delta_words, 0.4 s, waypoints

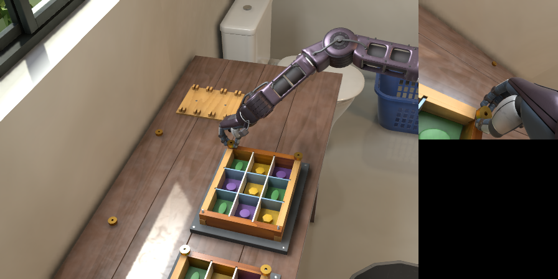R -5 997 1083, 0 100 0, -82 0 57, 18, tips 13 23 105, 21 52 105, 5 54 105, -9 36 47, -18 35 42. Base. Camera 1076, -5 67 74, 100 7 0

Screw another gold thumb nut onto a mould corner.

R left 18 up 1 away 6 ccw 1 open 9t500495500i500506500m500506500r500499501l500500500 B500500500
